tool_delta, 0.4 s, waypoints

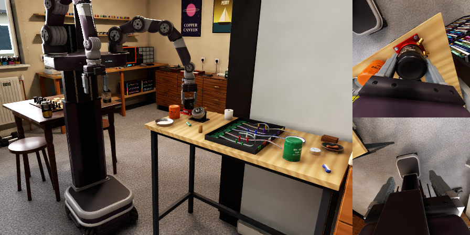R -405 269 1293, 0 100 0, -76 0 -65, 94. L 86 414 1616, 0 100 0, 98 0 18, 68. Base. Camera 486, 0 31 95, 100 -1 0

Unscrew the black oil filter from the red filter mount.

R500500500 L501500498500501395490 B500500500
